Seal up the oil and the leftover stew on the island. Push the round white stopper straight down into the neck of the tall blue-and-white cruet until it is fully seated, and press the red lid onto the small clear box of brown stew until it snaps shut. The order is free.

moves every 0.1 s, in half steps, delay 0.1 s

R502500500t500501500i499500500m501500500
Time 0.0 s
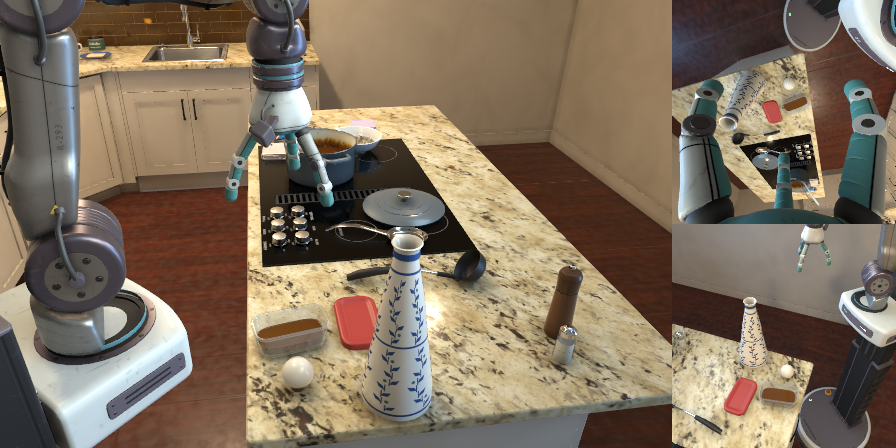C529 R482574411500600500420500560119t500431623i559534623m441534623e430512390

R503514506t500512500i490494500m510494500
R502538514
R501566524t500510499i491495499m509495499
R500588532t500507499i491495499m509495499
R501604538t500506500i496498500m504498500
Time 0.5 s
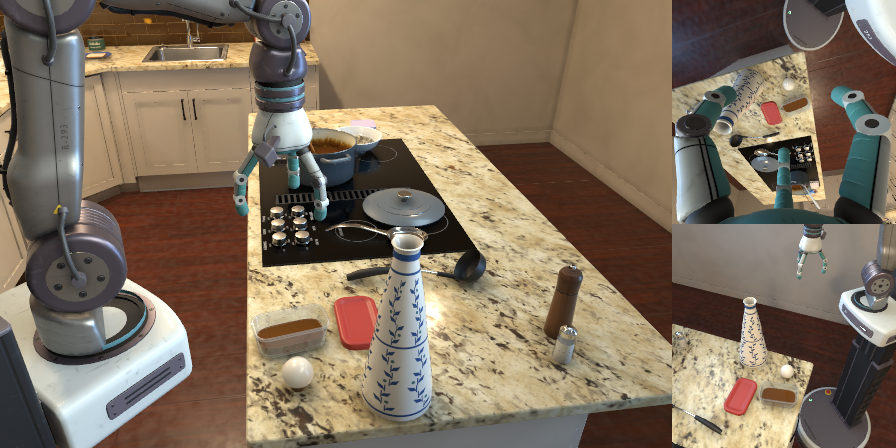C529 R482586416500600500420500560095t500445623i547527623m453527623e433513392

R499610540t500505500i496497500m504497500
R499612540t500504500i499499500m501499500
R499612540t500502501i488493500m512493500
R499612540t500501500i498499500m502499500
R499610542t500501500i496498500m504498500
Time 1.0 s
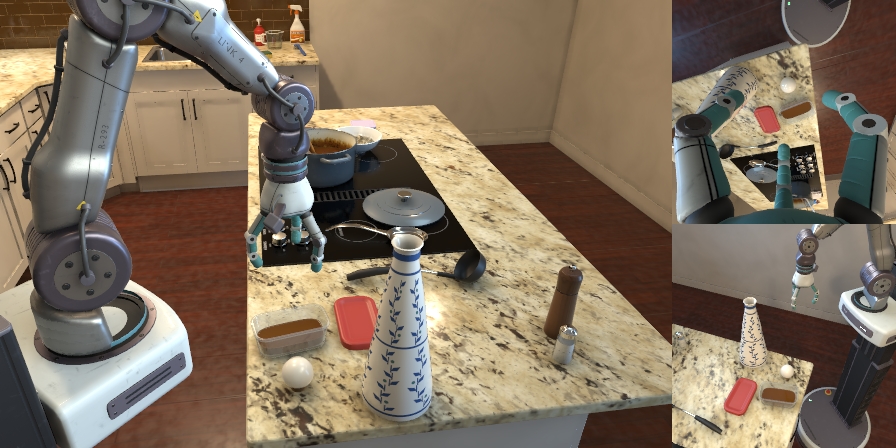C529 R481614426499600500420500560078t500451624i538522623m462522623e448518403

R499612542t500502500i503502500m497502500
R499612540t500501500
R499612540
R501610540
R499612540
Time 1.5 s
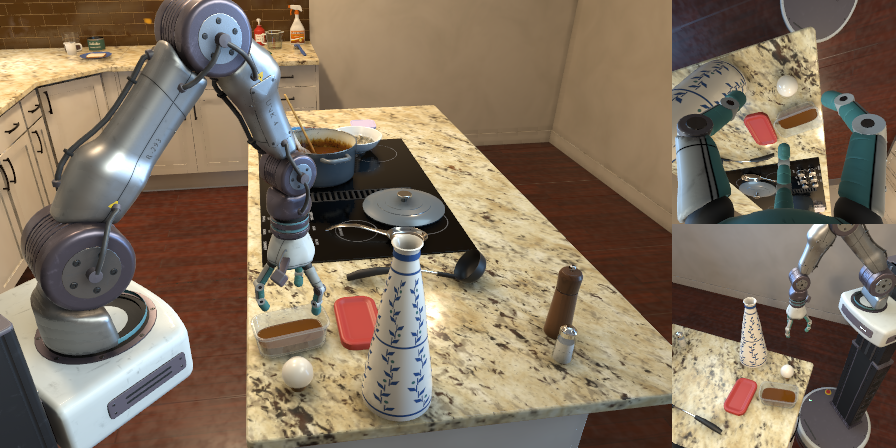C529 R481643437499600499420500560081t500452623i541524623m459524623e464534421

R499612540
R499608538
R501600536
R499582526
R500560516
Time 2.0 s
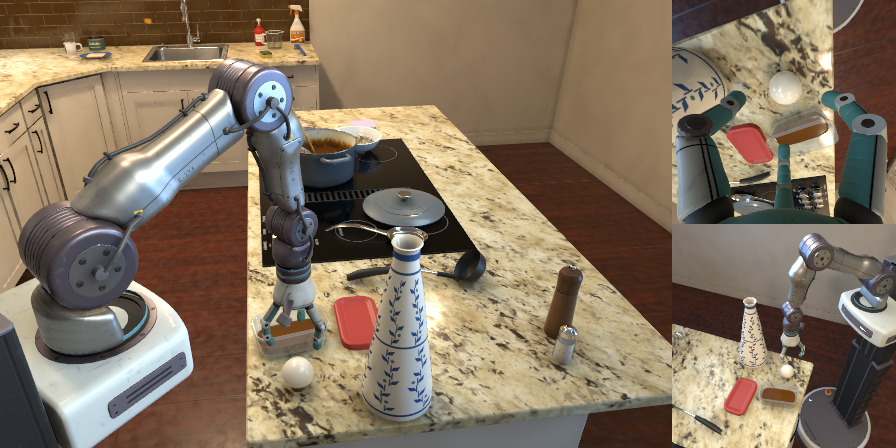C529 R480669446500600499420500560081t500452623i541524623m459524623e471556436

R499534506
R500516502
hold
hold
hold
R502500498
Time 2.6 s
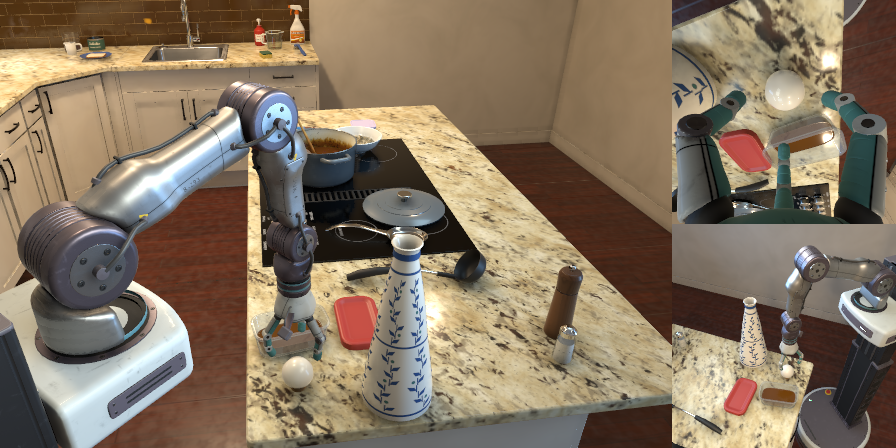C529 R480674448500600500420500560081t500452623i541524623m459524623e472561437

R500506498
R500528498
R498550498
R498562498
R500562498
R500550498
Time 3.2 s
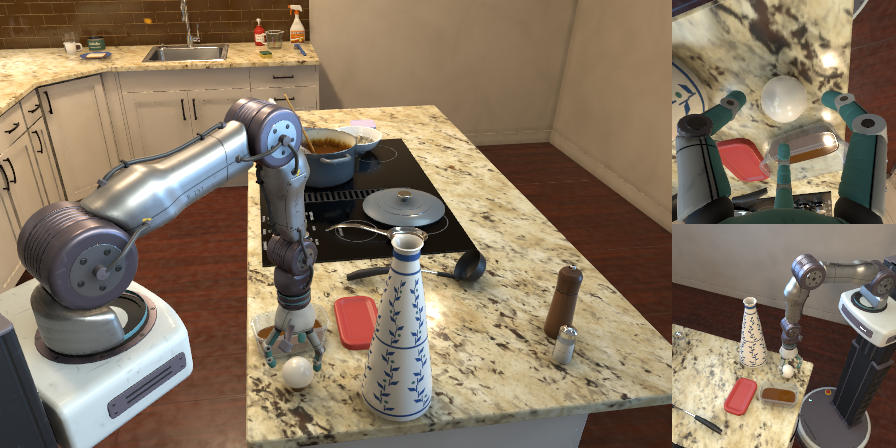C529 R480684448500600500420500560081t500452623i541524623m459524623e474572440

R499534496
R499516496
hold
hold
Rt500507500i494497500m506497500
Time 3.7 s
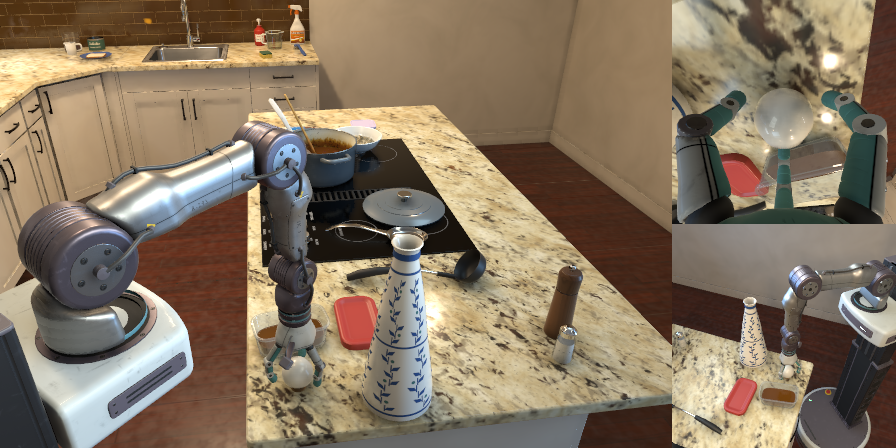C529 R480690448500600500420500560081t500452623i541524623m459524623e474577440

Rt500512500i490494500m510494500
Rt500511500i490494500m510494500
Rt500511500i490494500m510494500
Rt500504499i494497499m506497499
Rt500514497i483490495m517490495
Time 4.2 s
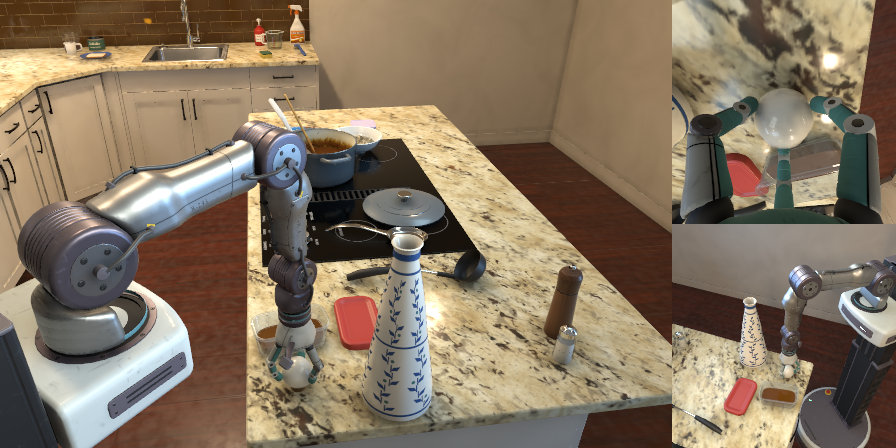C529 R480690448500600500420500560056t500466623i530518623m470517623e474577440

Rt500524491i471483486m529483486
Rt500529488i465480481m535480481
hold
Rt500526489i467481482m533481482
Rt500525490i468482483m532482483
Rt500524491i469482484m531482484
hold
hold
Rt500523491
Ri469483485m531483485
R501498496
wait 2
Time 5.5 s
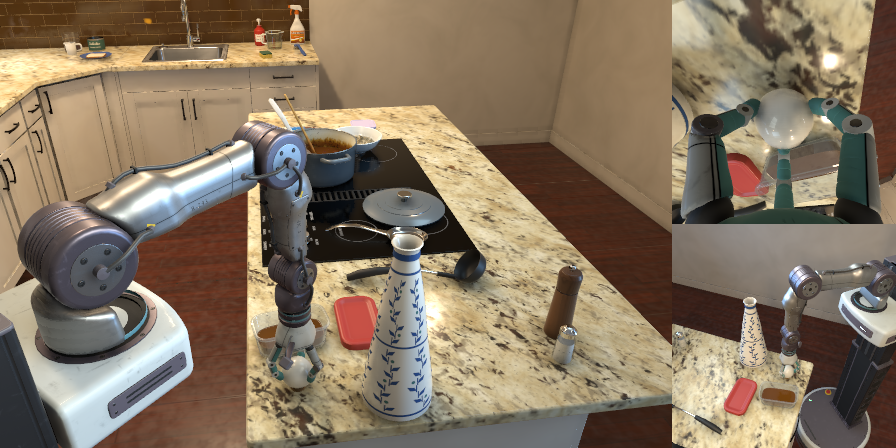C529 R480690448500600500420500560052t500468622i529517623m471516623e474576440

hold
Rt500526490i467481482m533481482
Rt500526489i466481481m534481481
R499484496m534481481
R499460496i466481481m534481481
R506430497i466481481m534481481
R514406496
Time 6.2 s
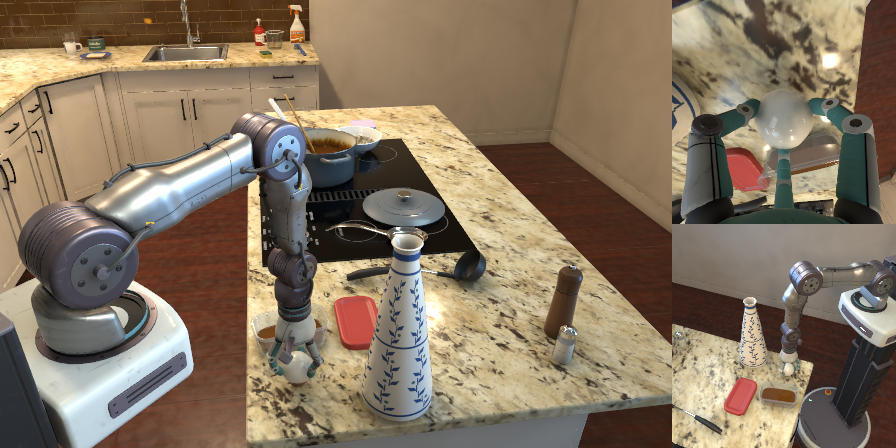C529 R480683448500600500420500560050t500469622i528516622m472516623e474569439

R522390495
R529386492
R533386494
R535386493
R535386493
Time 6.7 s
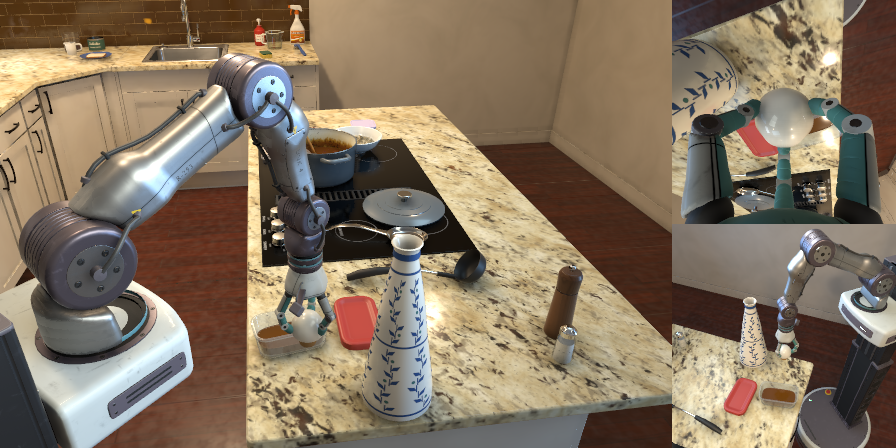C529 R487655447500600500420500560050t500469622i528516622m472516623e470546429

R537386493
R537386493
R539386493
R541388493
R545390492t500525490i466482481m534482481
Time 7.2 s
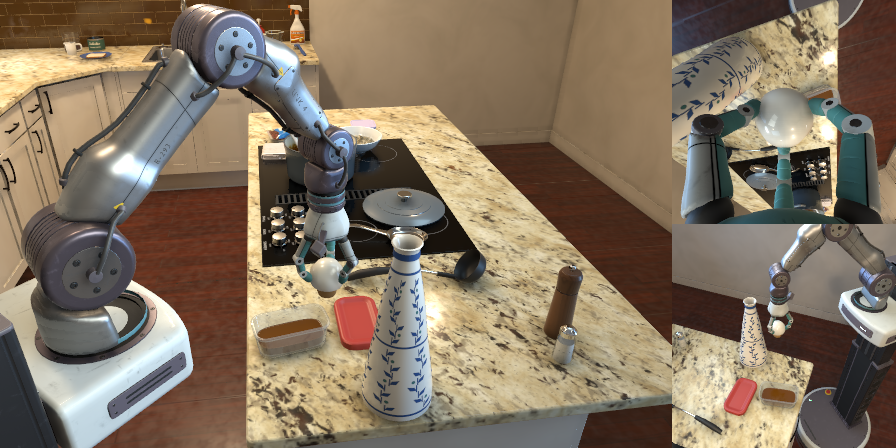C529 R497626445500600500420500560050t500469622i528516622m472516623e463532418

R549392492i466482481m534482481
R557396491i466482481m534482481
R567404491i466482481m534482481
R579416490i466482481m534482481
R587442489i466482481m534482481
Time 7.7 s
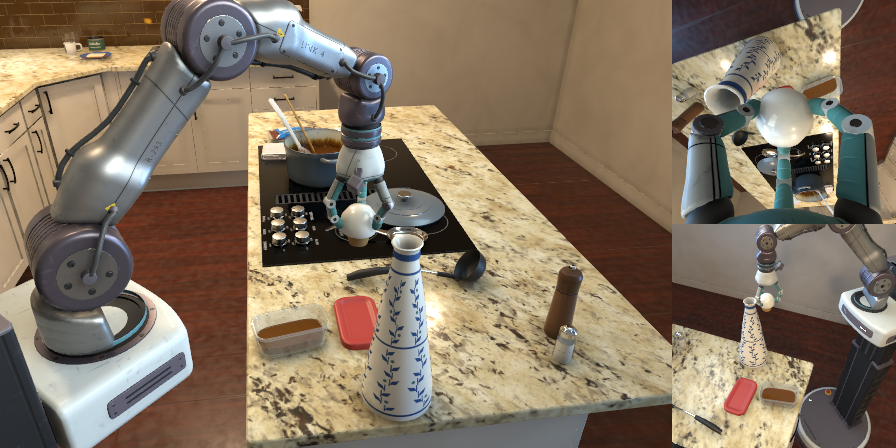C529 R512600444500600500420500560050t500469622i528516622m472516623e465531413

R589472489i466482481m534482481
R571500491i465482481m534482481
R548518494i465482481m535482481
R524520495i465482481m535482481
R508512497i465482481m535482481
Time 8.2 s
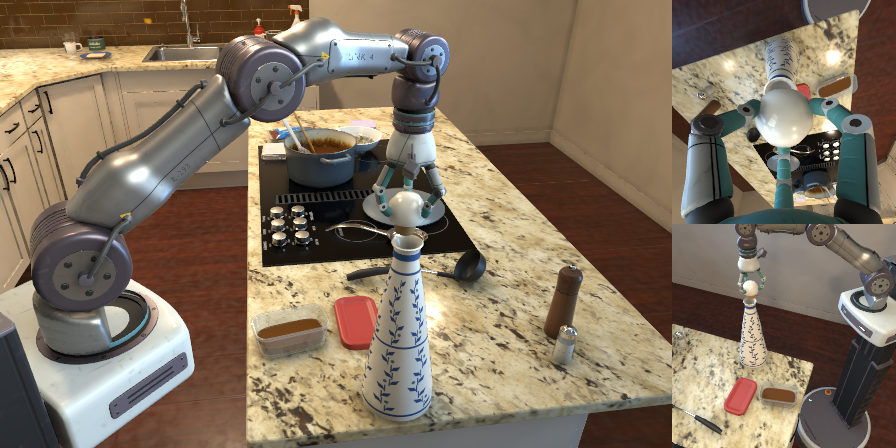C529 R527599442499600500420500560050t500469622i528516622m472516623e477543415

R500504498i465482481m535482481
Ri465482481m535482481
R500500498i465483481m535482481
Ri465483481m535482481
Ri465483481m535483481
R500500498i465483481m535483481
R498510500i465483481m535483481
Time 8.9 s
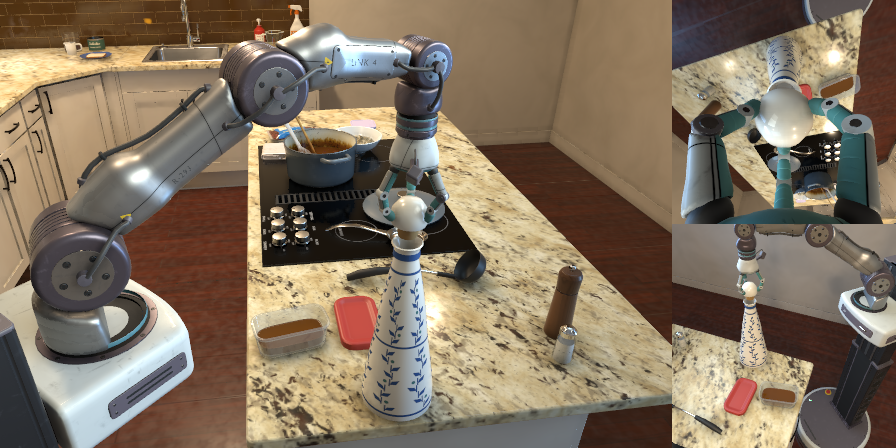C529 R528600442500600500420500560050t500469622i528516622m472516623e477543415

R498520502i465483481m535483481
R500524502i465483481m535483481
R500524498i465483481m535483481
R500524498i465483481m535483481
R498524496i465483481m535483481
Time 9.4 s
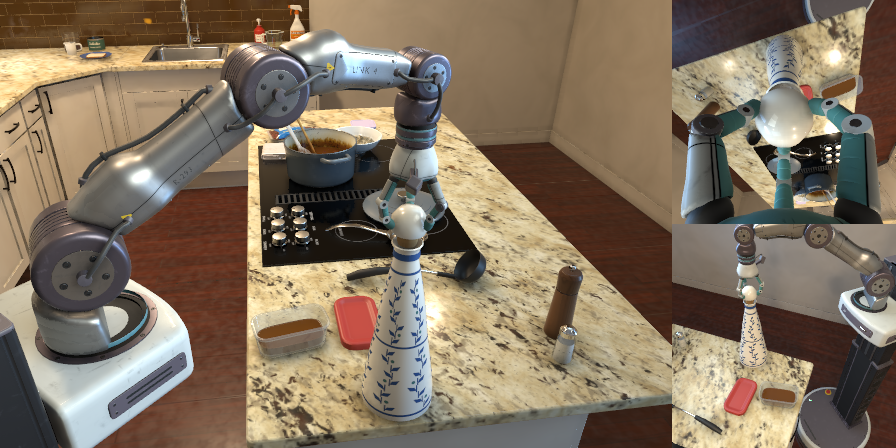C529 R528605443500600500420500560050t500469622i528516622m472516623e478544415

R498524498i465483481m535483481
R498526498i465483481m535483481
R498524500i465483481m535483481
R498526500i465483481m535483481
hold
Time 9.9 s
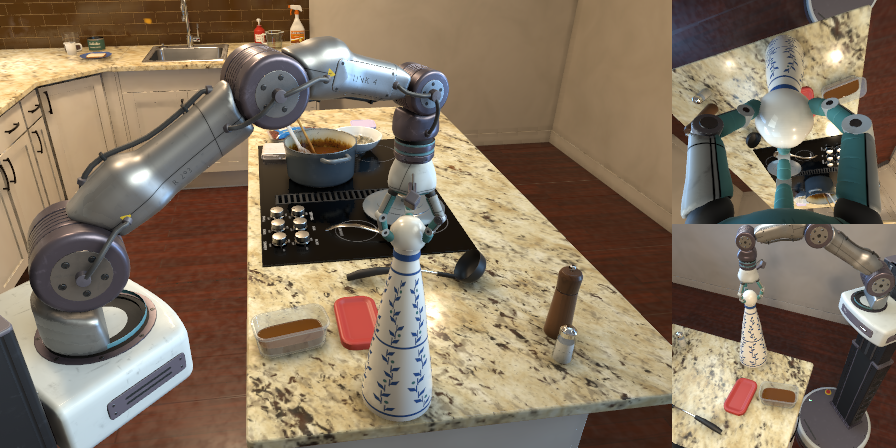C529 R528609443501600500420500560051t500469622i528516622m472516622e478544415

hold
R500524498
hold
hold
R498514496t500523491i470483485m531482484
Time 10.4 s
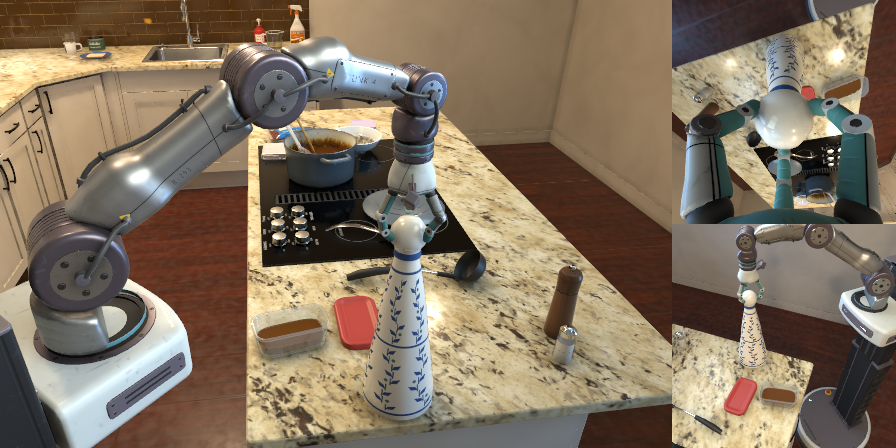C529 R528609443502600501420501560051t500469621i528516622m471517622e478544415

R499506496t500511498i485491496m515491496
R499504496t500499500i500500501m500500501
Rt500497500i502501500m498501500
Rt500496500i503502500m497502500
Rt500487501i511507500m490506500
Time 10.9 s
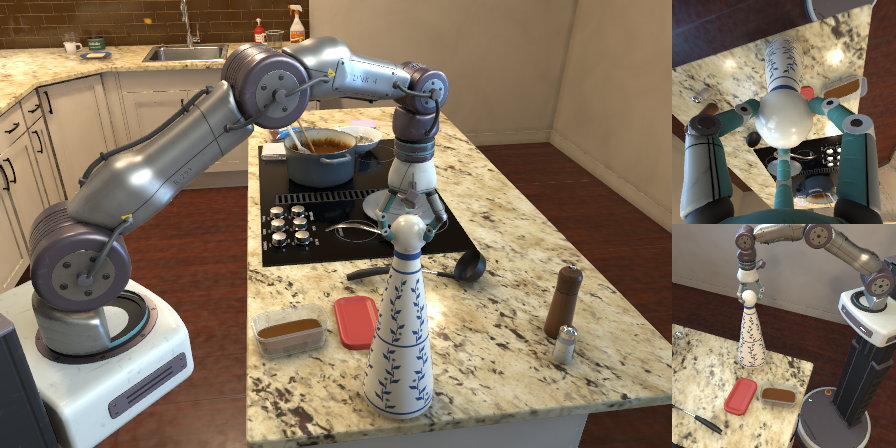C529 R528609443500600500420500560056t500466621i530517623m468518623e478544415

Rt500484501i511507500m489506500
Rt500489501i509505500m490506500
Rt500496501m497502500
R500494498
R500472498m502499500
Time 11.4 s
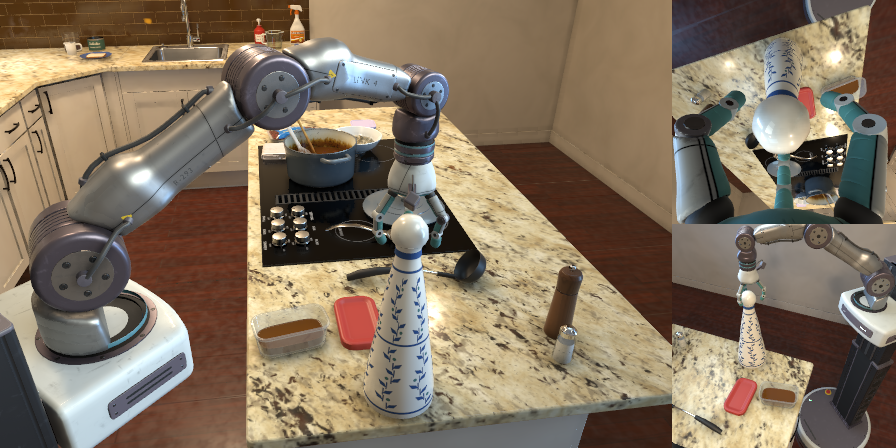C529 R527610443500600500420500560083t500452623i541524623m457525623e478544415

R498446500
R483428512500494500500
R463426527500486500500
R438454550500476500500
R420488567500470500500
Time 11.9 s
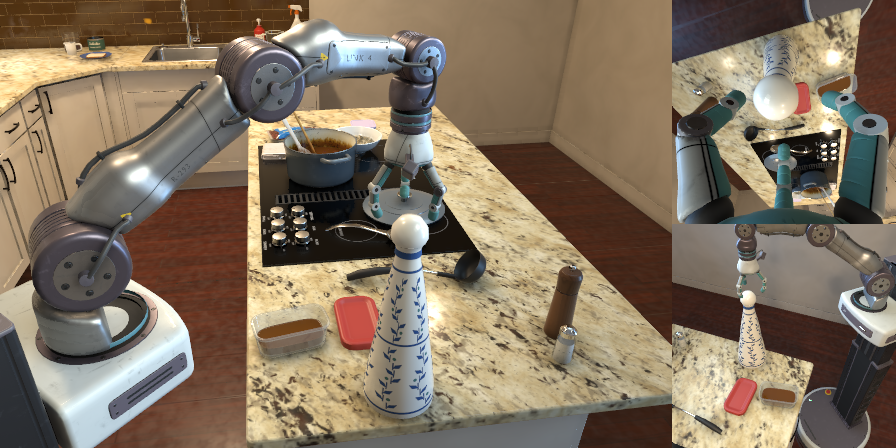C529 R523596447500600500417500555082t500452623i541524623m458524623e473540417

R409514574500466500500
R411526574500464500500
R416532567500468500500
R425534560500472500500
R441528546500480500500
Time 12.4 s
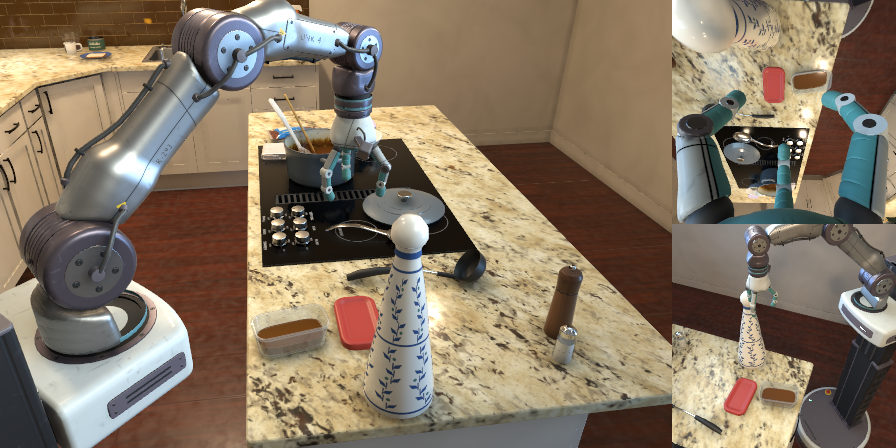C529 R501601465500600500404500530082t500452623i541524623m458524623e461534425

R460520531500488500500
R480510515500494500500
R492502503
hold
R501498496
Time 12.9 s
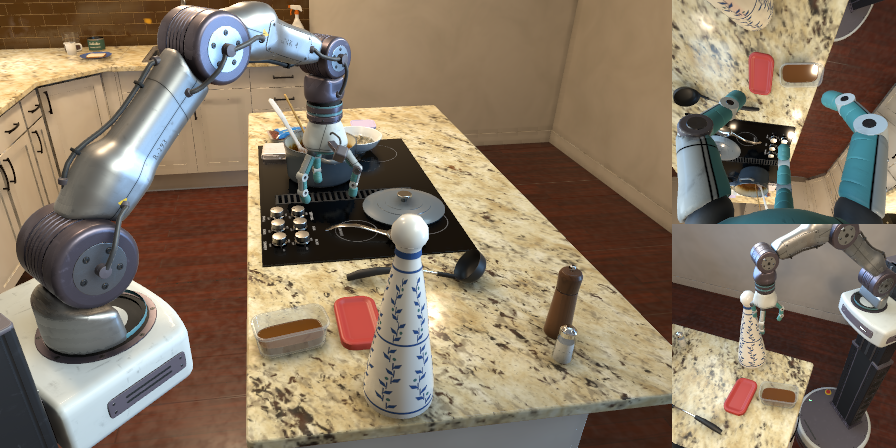C529 R494604471500600500402500522082t500452623i541524623m458524623e458535428

hold
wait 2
R501506496e500506500
R501516496e500518500
R499530496e500532500
R500540498e500542500
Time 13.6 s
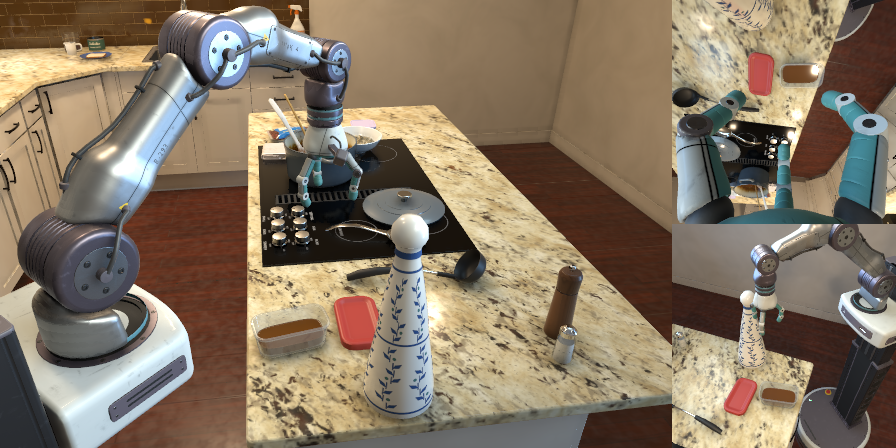C529 R494608471500600500402500522082t500452623i541524623m458524623e458538428

R500550498e500546502
R502554498e502546502
R501550496e502544500
R501544496e500544500
R499542496e500544500
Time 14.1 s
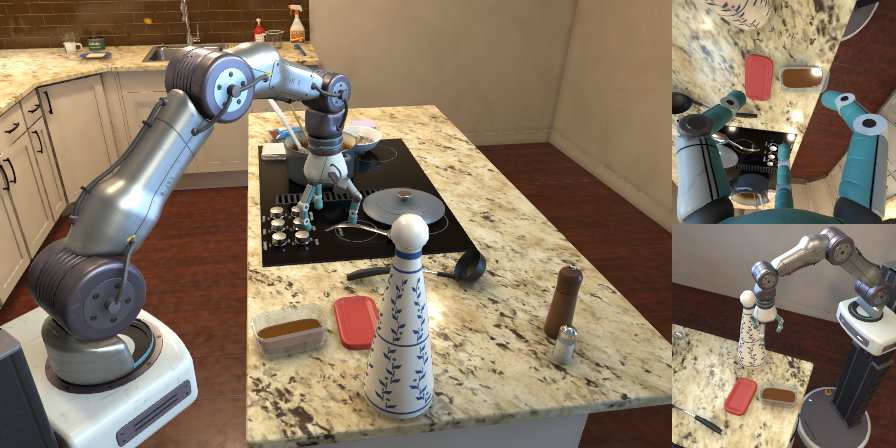C529 R494620471500600500402500522082t500452623i541524623m458524623e459549428

R499544496e500544500
R499542496e500544500
R501544496e500544500
R502540498e500544500
R499540496e500544500
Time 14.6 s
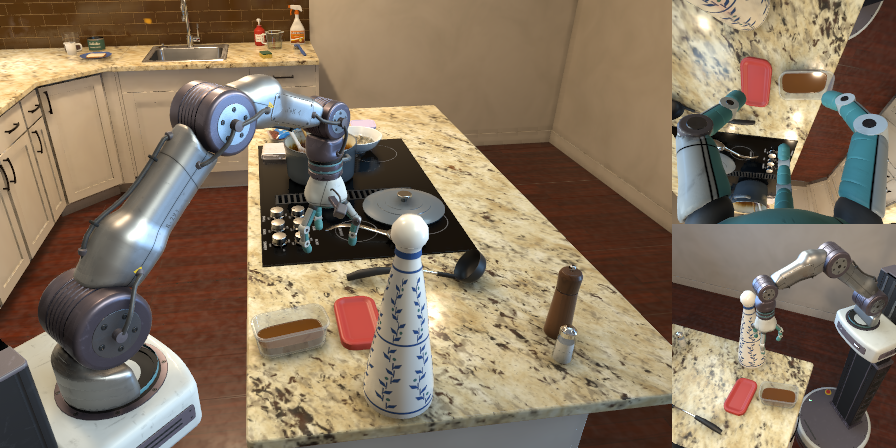C529 R494631471500600500402500522082t500452623i541524623m458524623e459561428

R499544496e500546500
R499546496e500546500
R502544498e500546500
R502542498e500544500
R500538498e500542500
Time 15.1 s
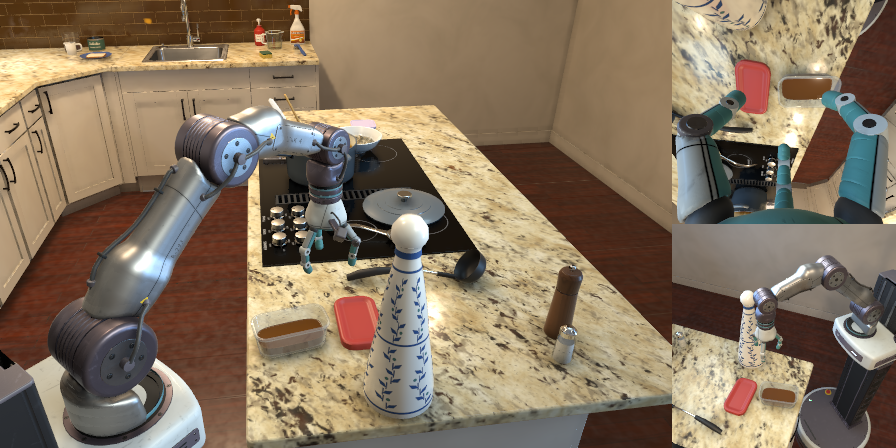C529 R494643471500600500402500522082t500452623i541524623m458524623e459572428

R499528496e498538498
R499514496e498524498
hold
hold
hold
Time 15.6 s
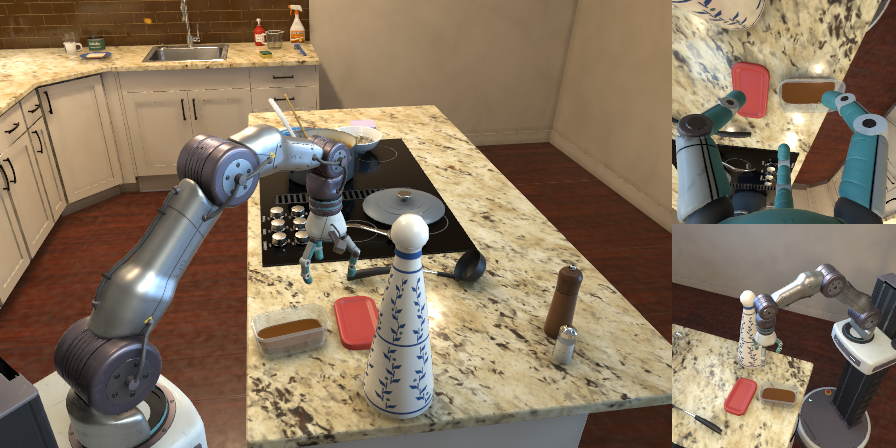C529 R494646471500600500402500522082t500452623i541524623m458524623e458577427

hold
Ri501501500
Rt500490499i510506500m491505500
Rt500470494i526515495m474515495
Rt500455483i536521486m464521486
R502500498t500460479i536521477m463521476
Ri524514479m476514479
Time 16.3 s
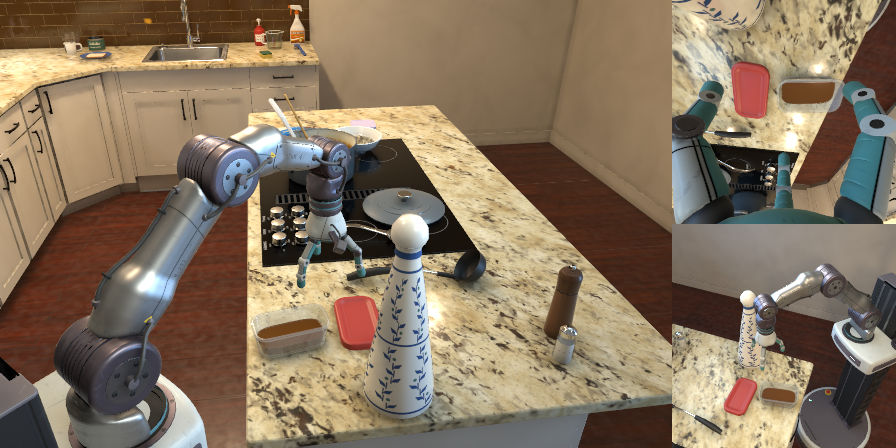C529 R494647471500600500402500522119t500415614i570541616m430541617e458577428

Rt500489489
hold
hold
R509514511502496498500t500502502i497498504m506496507
R521530525505490495500t500512509i492495507m511494510
